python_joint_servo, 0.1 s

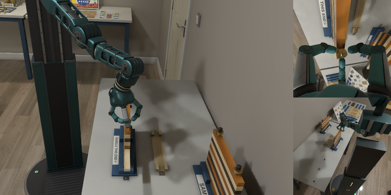R joints -29 60 28 -9 -111 -24, 574 276 225, 16 21 -97, 61 75 26, 34, tips 0 -25 137, 22 13 136, -22 12 137. Torso joints 835. Base. Camera 1446 61 864, -82 27 -50, 27 96 6
arm.servo_j([-0.512, 1.047, 0.493, -0.165, -1.941, -0.410])
arm.gripper.move(0.034)
arm.move_thumb(0.000, -0.025, 0.137)
arm.move_index(0.022, 0.013, 0.136)
arm.move_middle(-0.022, 0.012, 0.137)
torso.move(0.835)
base.move(0.000, 0.000, 0.000)

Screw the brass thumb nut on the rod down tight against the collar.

arm.servo_j([-0.523, 1.023, 0.548, -0.333, -1.854, -0.899])
arm.move_index(0.022, 0.013, 0.137)
